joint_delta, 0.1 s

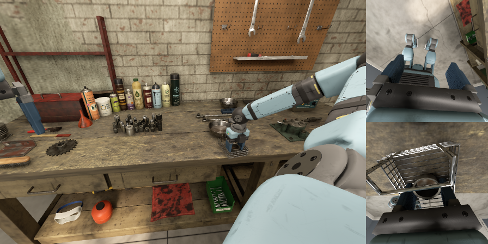R joints 29 113 -66 112 98 -51 38, 301 -691 29, 0 0 -100, -60 -80 0, 54. L joints 116 14 -84 102 -62 96 -89, 431 -31 383, 0 0 -100, 0 -100 0, 94. Torso joints 303. Camera 125 -70 499, 55 -68 -49, -78 -63 0

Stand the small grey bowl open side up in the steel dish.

R502504502502503497498495
